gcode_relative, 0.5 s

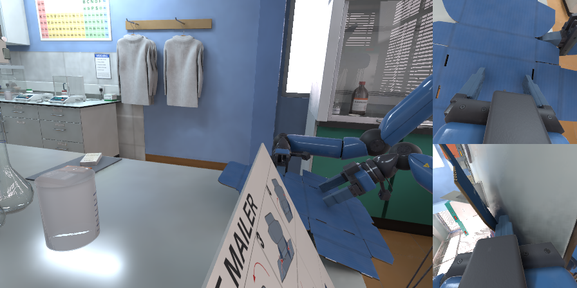R 593 -89 825, 0 93 -38, 0 -38 -93, 0. L 457 -13 836, 79 0 -62, 0 -100 0, 84. Base. Camera 609 737 1167, 24 -93 -26, -97 -25 3

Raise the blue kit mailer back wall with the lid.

T1 G91 G1 X0.0 Y0.0 Z0.0 A0.0 B0.0 C0.0 S0.1
T2 G91 G1 X2.6 Y-0.7 Z-20.8
